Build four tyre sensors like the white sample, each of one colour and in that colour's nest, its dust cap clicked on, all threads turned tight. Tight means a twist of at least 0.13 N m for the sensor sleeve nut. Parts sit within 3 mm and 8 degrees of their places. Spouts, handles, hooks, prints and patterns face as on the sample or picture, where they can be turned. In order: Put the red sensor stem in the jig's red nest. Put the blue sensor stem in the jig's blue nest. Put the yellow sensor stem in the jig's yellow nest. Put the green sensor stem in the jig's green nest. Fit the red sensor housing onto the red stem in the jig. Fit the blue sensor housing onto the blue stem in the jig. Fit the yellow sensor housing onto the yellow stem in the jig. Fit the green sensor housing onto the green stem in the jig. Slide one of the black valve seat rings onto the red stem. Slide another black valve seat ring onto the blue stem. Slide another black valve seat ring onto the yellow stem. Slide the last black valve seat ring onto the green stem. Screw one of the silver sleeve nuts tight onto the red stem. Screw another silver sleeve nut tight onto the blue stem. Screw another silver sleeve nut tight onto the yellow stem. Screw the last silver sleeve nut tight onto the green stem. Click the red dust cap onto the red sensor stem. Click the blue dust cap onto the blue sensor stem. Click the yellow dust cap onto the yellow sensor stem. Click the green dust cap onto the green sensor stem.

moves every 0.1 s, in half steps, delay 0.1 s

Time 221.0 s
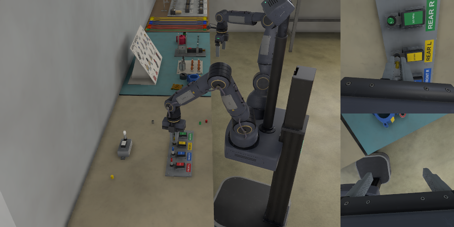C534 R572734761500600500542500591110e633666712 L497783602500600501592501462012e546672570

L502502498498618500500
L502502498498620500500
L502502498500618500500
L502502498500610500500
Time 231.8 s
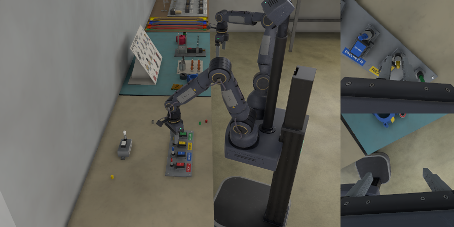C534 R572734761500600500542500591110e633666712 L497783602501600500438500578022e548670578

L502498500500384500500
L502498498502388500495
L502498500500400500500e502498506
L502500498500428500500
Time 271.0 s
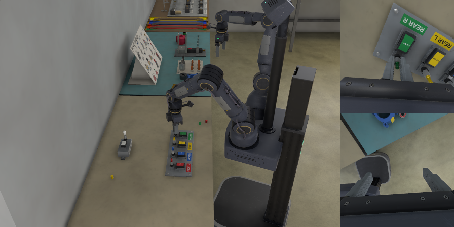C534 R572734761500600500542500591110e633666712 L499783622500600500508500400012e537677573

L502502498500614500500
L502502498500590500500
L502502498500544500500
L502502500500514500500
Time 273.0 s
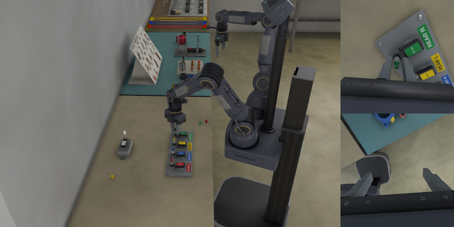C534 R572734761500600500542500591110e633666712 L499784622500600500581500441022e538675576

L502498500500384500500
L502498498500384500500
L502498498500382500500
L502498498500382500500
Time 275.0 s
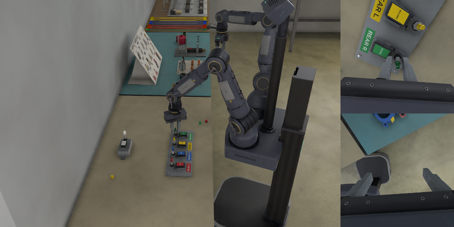C534 R572734761500600500542500591110e633666712 L499783622500600500409500459022e547668597

L502498498500408500500e516498541
L502498498500452502500
hold
L502500498500500500500
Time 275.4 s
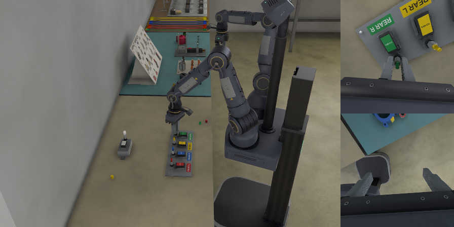C534 R572734761500600500542500591110e633666712 L499783622499600500441500419017e550668603

L502500498500500500492
hold
hold
hold
L502500498500526500497
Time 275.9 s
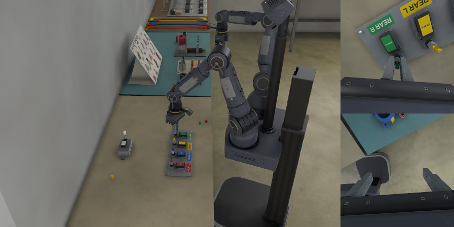C534 R572734761500600500542500591110e633666712 L499783622499600500441499419012e550668604

L502500498500570498497
L502500498500604498497
L502500500500616500497
L502502500500618500505
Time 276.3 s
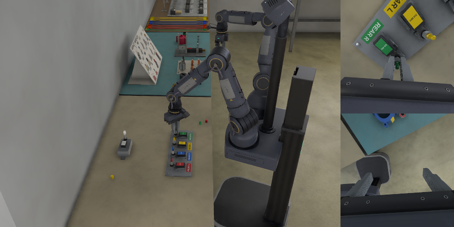C534 R572734761500600500542500591110e633666712 L499783622500600500413500450012e548668600

L502502500500616500500
L504502500500618498500
L504502498500618498500
L504502498500618498500
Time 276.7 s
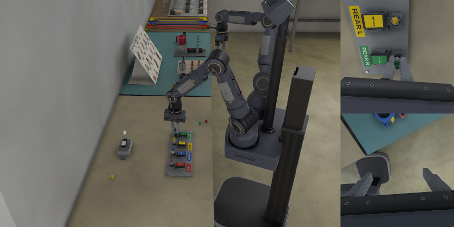C534 R572734761500600500542500591110e633666712 L499783622499600500405499531012e546669594

L504502498500616498500
L504502498500616498500
L504502498500616498500
L506504498500618498500
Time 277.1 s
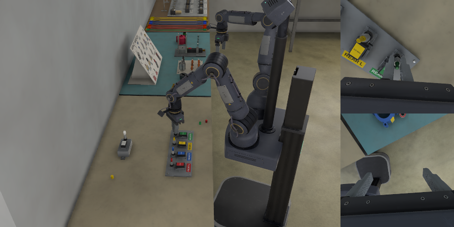C534 R572734761500600500542500591110e633666712 L498783622500600500459500591012e544670589

L506504498500616498500
L506504498498618498500
L504504498498616498500
L504504498498620498500
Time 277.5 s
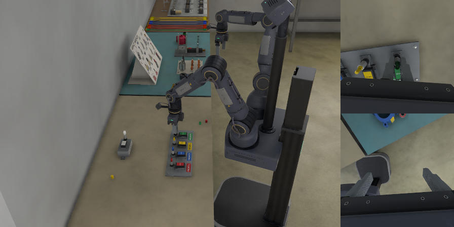C534 R572734761500600500542500591110e633666712 L498783622500600500540500592012e542671585

L504504496500616498500
L504504496500616500500
L504504496500618500500
L504504496498618500500
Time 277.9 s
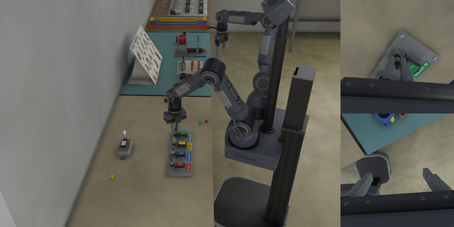C534 R572734761500600500542500591110e633666712 L499783622500600500595500531012e541673581

L504504496498616498500
L502504496498616498500
L502504496500616500500
L502504496500616500500
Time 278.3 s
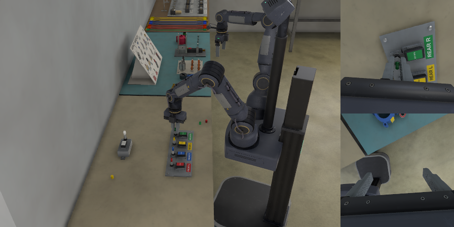C534 R572734761500600500542500591110e633666712 L499783622500600500581500441012e539675577

L502504498500618500500
L502504498498618500500
L502504498500616500500
L502504498500618500500
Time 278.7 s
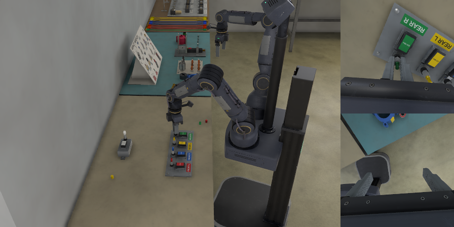C534 R572734761500600500542500591110e633666712 L499783622500600500521500402012e537676574

L502504498500616500500
L502504498500594500500
L502504498500548500500
L502504500500514500500
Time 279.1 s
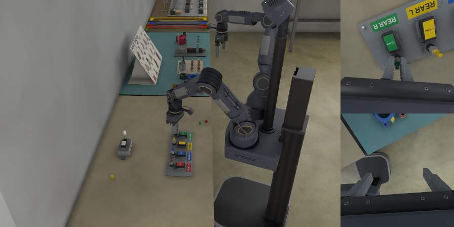C534 R572734761500600500542500591110e633666712 L499783622499600500446500416012e536678571

hold
hold
L502504500500498498510
hold
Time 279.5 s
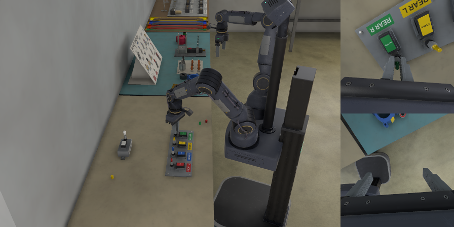C534 R572734761500600500542500591110e633666712 L499783622499600500441499420012e536678571

hold
hold
hold
hold
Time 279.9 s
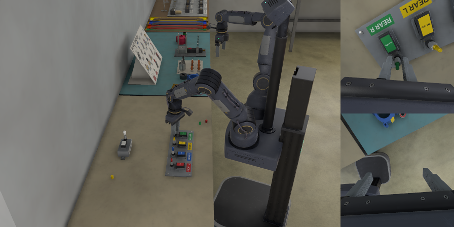C534 R572734761500600500542500591110e633666712 L499784622500600499441500419022e535679571

L502498498502474502500
L502498498500430502500
L502498498500398500500
L500498500500384500500
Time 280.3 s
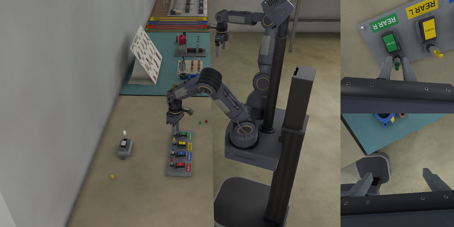C534 R572734761500600500542500591110e633666712 L499784622499600500459500409022e536678572

L500498500500382500500
L502498500500382500500
L502498500500382500500
L502500498500384500500
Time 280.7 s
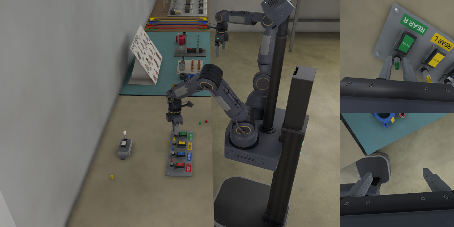C534 R572734761500600500542500591110e633666712 L499784622500600500541500409022e538676575

L502500498500382500500
L502498500500384500500
L502498500500382500500
L500498500500382500500
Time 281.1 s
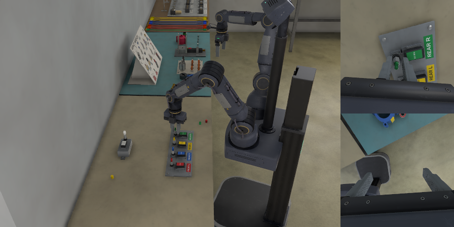C534 R572734761500600500542500591110e633666712 L499784622500600500595499469022e539674579

L502498498500384500500
L502498498500382500500
L502500498500384500500
L500500500500384500500
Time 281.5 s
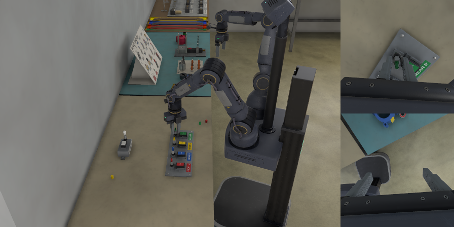C534 R572734761500600500542500591110e633666712 L499784622501600500581500558022e541672583

L500498500500382500500
L502498500500382500500
L502498498500382500500e505496514
L502500498500384500500
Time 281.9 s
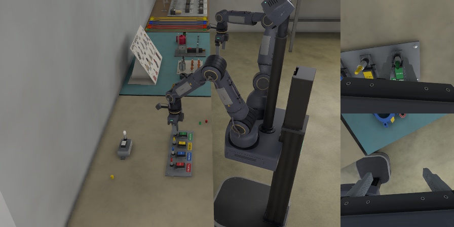C534 R572734761500600500542500591110e633666712 L499784622501600500511500599022e543670587

L502500498500382500500
L502498500500384500500
L502498500500384500500
L502498498500382500500
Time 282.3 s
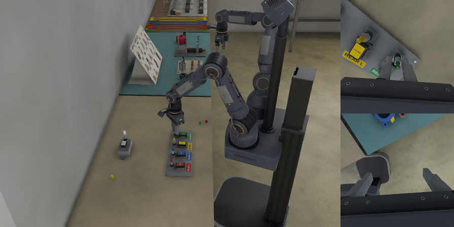C534 R572734761500600500542500591110e633666712 L499784622500600500433500575022e545669591

L502498498500384500500
L500498500500384500500
L500498500500384502500
L500500498500382502500
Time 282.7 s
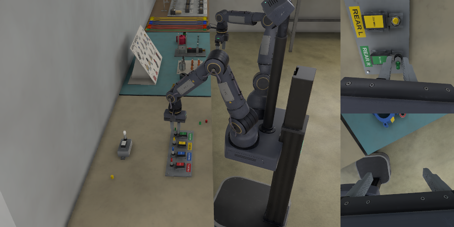C534 R572734761500600500542500591110e633666712 L499784622500600500400500500022e547668597

L502500498500384500495
L502500498500384500500
L502498498500408500500e514500541
L502498500500452500500
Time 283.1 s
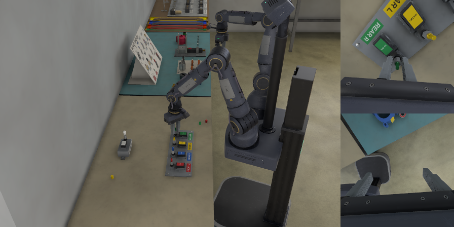C534 R572734761500600500542500591110e633666712 L499784622500600500432500427017e550668604

hold
L502498498500500500500
L502498496500500500491
hold
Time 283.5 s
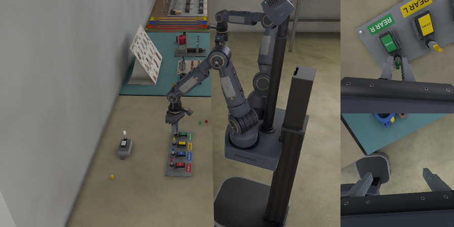C534 R572734761500600500542500591110e633666712 L499784622500600500441500419017e550668606

hold
hold
L502500500500526500500
L502500500500570500500
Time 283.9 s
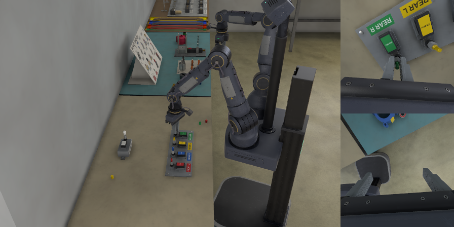C534 R572734761500600500542500591110e633666712 L499783622500600500440500420012e550668606

L502500498500604500500
L502500498500616500500
L502500498500618500500
L502502498500618498500
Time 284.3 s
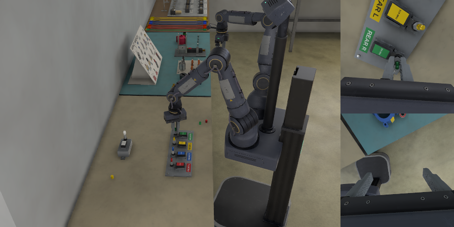C534 R572734761500600500542500591110e633666712 L499784622499600500401499489012e548668598

L502502500500618498500
L504502500500618498500
L504502500500618500500
L504502498500616498500
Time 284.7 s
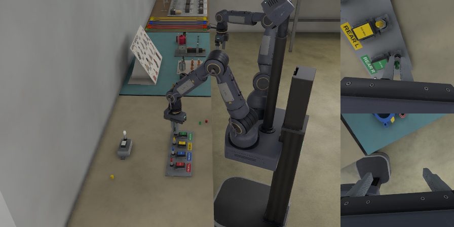C534 R572734761500600500542500591110e633666712 L498784622499600500426500567012e545669592

L504502498500616498500
L504502498500620498500
L506504498500620498500
L506504498500616498500
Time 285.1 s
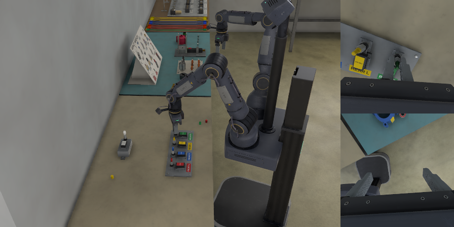C534 R572734761500600500542500591110e633666712 L498784622499600500490500600012e544670589

L506504498500616498500
L506504498498620498500
L504504498498618498500
L504504498498616498500
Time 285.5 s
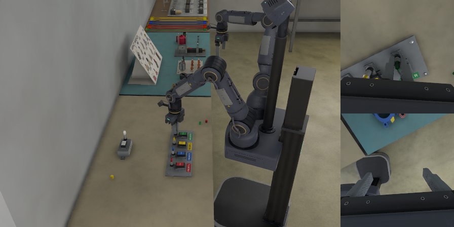C534 R572734761500600500542500591110e633666712 L498784622500600500567500574012e542671584

L504504496500616498500
L504504496500620500500
L504504496500618500500
L504504496498616500500
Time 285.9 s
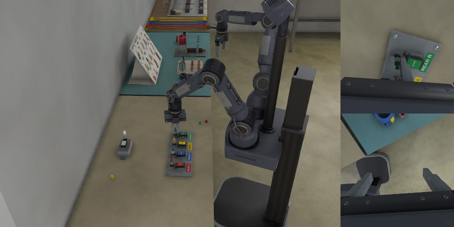C534 R572734761500600500542500591110e633666712 L499784622500600500600500500012e540673581

L504504496498618498500
L502504496498616500500
L502504498498616500500
L502504498498616500500
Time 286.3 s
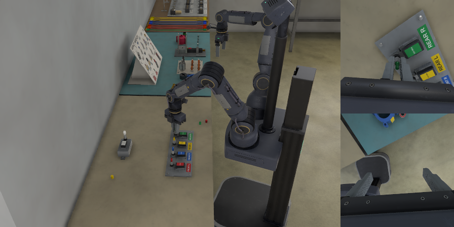C534 R572734761500600500542500591110e633666712 L499784622499600500567500425012e539674577

L502504498500616500500
L502504498500616500500
L502504498500616500500
L502504498500616500500
